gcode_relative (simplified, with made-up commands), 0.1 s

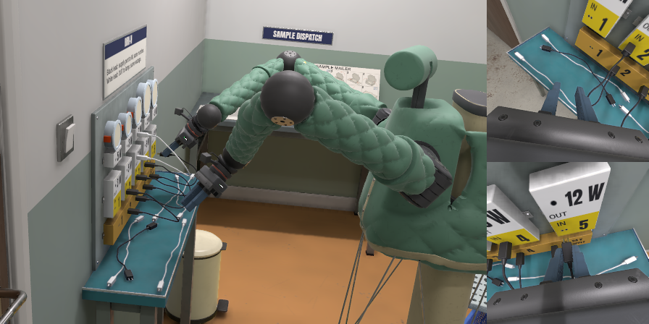R 859 -235 915, 70 0 -71, 0 -100 0, 17. L 719 184 903, 63 35 -69, 49 -87 1, 28. Base. Camera 524 1734 1591, 3 -94 -33, -100 -6 8

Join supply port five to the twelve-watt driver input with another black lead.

T1 G91 G1 X0.0 Y0.0 Z0.0 A0.0 B0.0 C0.0 S0.0
T2 G91 G1 X1.4 Y22.6 Z0.4 A-0.2 B0.1 C2.3 S28.2
